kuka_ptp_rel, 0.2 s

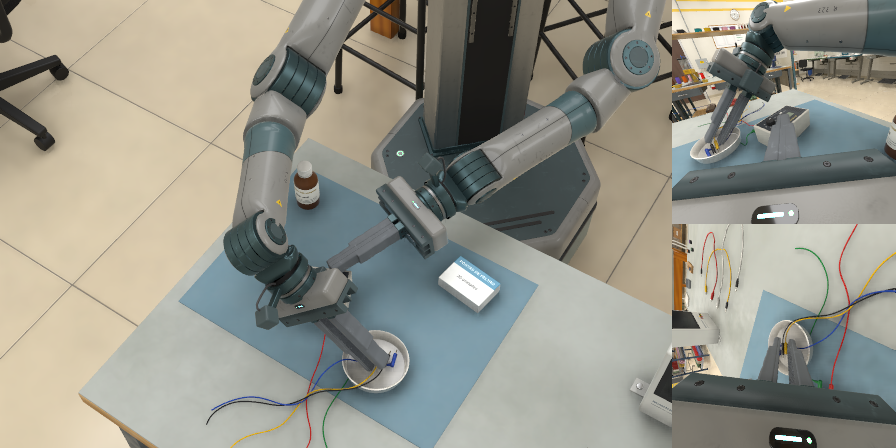R joints 59 40 -25 46 -99 81 20, 810 -455 28, 42 54 -73, -36 -64 -68, 14. L joints 59 -21 -77 49 72 -7 161, 655 -480 58, 35 -92 -16, -93 -35 -1, 0. Torso joints 665. Camera 1449 -576 1254, -59 7 -81, 19 98 -5

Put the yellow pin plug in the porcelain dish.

R: PTP_REL {A1 0.17, A2 0.55, A3 0.06, A4 0.86, A5 0.18, A6 0.62, A7 0.66}
R: GRIP(14.4)
L: PTP_REL {A1 -0.02, A2 -0.01, A3 0.03, A4 0.01, A5 -0.09, A6 -0.02, A7 0.04}
